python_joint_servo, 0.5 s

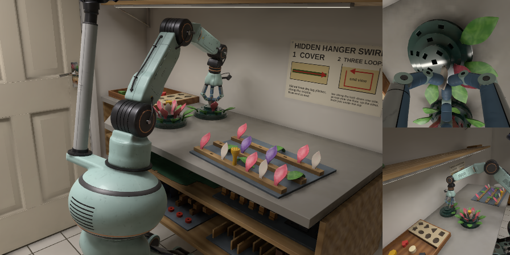R joints -4 25 76 8 63 146, 566 70 90, 8 14 -99, -82 -55 -15, 8, tips 0 -14 132, 9 6 132, -10 6 132. Torso joints 167. Base. Camera -830 -818 499, 77 55 -32, 59 -81 2
arm.servo_j([-0.064, 0.435, 1.332, 0.137, 1.094, 2.549])
arm.gripper.move(0.008)
arm.move_thumb(0.000, -0.014, 0.132)
arm.move_index(0.009, 0.006, 0.132)
arm.move_middle(-0.010, 0.006, 0.132)
torso.move(0.167)
base.move(0.000, 0.000, 0.000)

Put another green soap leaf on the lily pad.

arm.servo_j([-0.065, 0.436, 1.324, 0.136, 1.101, 2.551])
arm.gripper.move(0.012)
arm.move_index(0.011, 0.007, 0.132)
arm.move_middle(-0.012, 0.007, 0.133)
